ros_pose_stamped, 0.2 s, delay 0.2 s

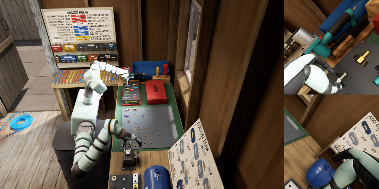R 387 -397 360, 0 0 -100, 100 0 0, 81, tips 13 -10 103, 18 89 104, 3 90 105. L 346 656 91, 1 -2 -100, -1 -100 2, 15, tips 13 -21 104, 13 -60 105, 6 -38 54. Base. Camera 424 -1234 1359, 3 80 -60, 100 -6 -2
right_pose: {position: {x: 0.3874, y: -0.3973, z: 0.3600}, orientation: {x: -0.707, y: -0.707, z: 0.000, w: 0.000}}
right_gripper: {position: 0.0806}
right_thumb: {thumb_x: 0.0127, thumb_y: -0.0104, thumb_z: 0.1033}
right_index: {index_x: 0.0178, index_y: 0.0890, index_z: 0.1043}
right_middle: {middle_x: 0.0034, middle_y: 0.0897, middle_z: 0.1053}
left_pose: {position: {x: 0.3459, y: 0.6562, z: 0.0911}, orientation: {x: 1.000, y: -0.003, z: 0.006, w: 0.012}}
left_gripper: {position: 0.0150}
left_thumb: {thumb_x: 0.0126, thumb_y: -0.0210, thumb_z: 0.1043}
left_index: {index_x: 0.0128, index_y: -0.0596, index_z: 0.1051}
left_middle: {middle_x: 0.0056, middle_y: -0.0375, middle_z: 0.0541}
base: {forward: 0.0000, left: 0.0000, turn_left: 0.000}

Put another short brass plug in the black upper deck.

right_pose: {position: {x: 0.3867, y: -0.3981, z: 0.3599}, orientation: {x: -0.707, y: -0.707, z: -0.001, w: 0.001}}
right_thumb: {thumb_x: 0.0126, thumb_y: -0.0103, thumb_z: 0.1033}
left_pose: {position: {x: 0.3427, y: 0.5669, z: 0.1155}, orientation: {x: 0.999, y: 0.047, z: 0.006, w: 0.012}}
left_gripper: {position: 0.0245}
left_thumb: {thumb_x: 0.0126, thumb_y: -0.0133, thumb_z: 0.1042}
left_index: {index_x: 0.0129, index_y: -0.0654, index_z: 0.1046}
left_middle: {middle_x: 0.0056, middle_y: -0.0361, middle_z: 0.0615}
base: {forward: 0.0000, left: 0.0001, turn_left: 0.000}
